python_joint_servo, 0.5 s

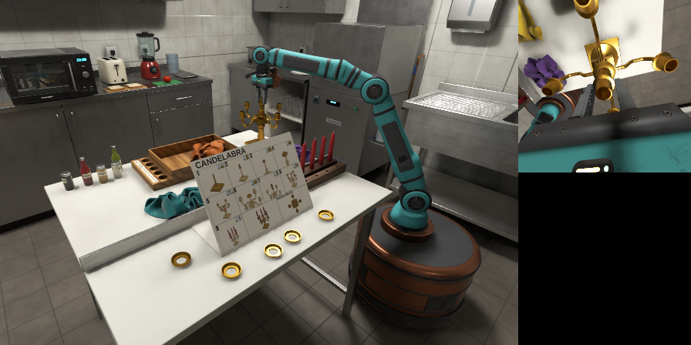R joints -19 25 58 0 98 123, 847 272 249, 0 0 -100, 97 -25 0, 37. Base. Camera -72 1541 663, 52 -71 -47, -80 -60 2
arm.servo_j([-0.332, 0.434, 1.004, 0.001, 1.703, 2.152])
arm.gripper.move(0.037)
base.move(0.000, 0.000, 0.000)

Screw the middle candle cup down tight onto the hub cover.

arm.servo_j([-0.334, 0.431, 1.008, -0.003, 1.698, 0.943])
